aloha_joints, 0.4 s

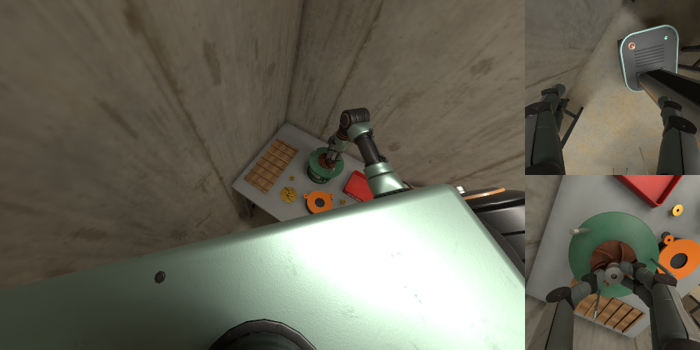R joints 9 29 86 29 -95 -169, 463 -421 175, 1 0 -100, -97 23 0, 18, tips 0 -18 145, 12 16 146, -12 18 147. L joints -58 10 116 6 -58 80, 70 275 53, 0 0 -100, -27 -96 0, 126, tips 0 75 146, 12 -74 147, -12 -74 147. Torso joints 907. Base. Camera 111 -15 867, 42 -10 -90, -23 -97 0
[-1.006, 0.177, 2.016, 0.110, -1.005, 1.389, 1.00, 0.000, 0.075, 0.146, 0.012, -0.074, 0.147, -0.012, -0.074, 0.147, 0.163, 0.512, 1.496, 0.511, -1.662, -2.946, 0.14, 0.000, -0.018, 0.145, 0.012, 0.016, 0.146, -0.012, 0.018, 0.147, 0.907, 0.000, 0.000, 0.000]

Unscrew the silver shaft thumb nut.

[-1.006, 0.177, 2.016, 0.111, -1.005, 1.389, 1.00, 0.000, 0.075, 0.145, 0.012, -0.074, 0.147, -0.012, -0.074, 0.147, 0.163, 0.511, 1.497, 0.510, -1.664, -2.829, 0.04, 0.000, -0.017, 0.145, 0.012, 0.016, 0.146, -0.012, 0.018, 0.147, 0.907, 0.000, 0.000, 0.000]
